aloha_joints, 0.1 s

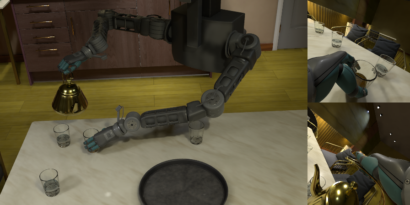R joints 102 89 -100 129 27 -62 69, 548 -422 279, 46 -24 -85, 84 -18 51, 0, tips 59 99 79, 23 58 83, 5 56 82, -12 49 78. L joints 60 1 -79 57 -132 22 -103, 636 -215 56, -5 -78 -63, -100 8 -1, 58, tips 15 -11 124, 21 -84 125, 4 -83 125, -13 -78 121. Torso joints 230. Camera 1611 869 1122, -68 -51 -52, -58 82 -4
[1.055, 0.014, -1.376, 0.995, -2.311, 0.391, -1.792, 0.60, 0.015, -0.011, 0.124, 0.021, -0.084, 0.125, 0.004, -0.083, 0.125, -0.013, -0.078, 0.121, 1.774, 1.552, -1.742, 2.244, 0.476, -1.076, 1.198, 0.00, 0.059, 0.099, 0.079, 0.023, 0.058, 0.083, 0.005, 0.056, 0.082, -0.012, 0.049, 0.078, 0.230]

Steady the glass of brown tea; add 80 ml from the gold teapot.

[1.058, 0.010, -1.378, 0.987, -2.303, 0.387, -1.797, 0.45, 0.016, -0.036, 0.120, 0.021, -0.069, 0.123, 0.004, -0.073, 0.123, -0.013, -0.077, 0.121, 1.715, 1.482, -1.772, 2.299, 0.351, -1.265, 1.327, 0.00, 0.059, 0.099, 0.079, 0.023, 0.058, 0.082, 0.005, 0.056, 0.082, -0.012, 0.050, 0.077, 0.230]
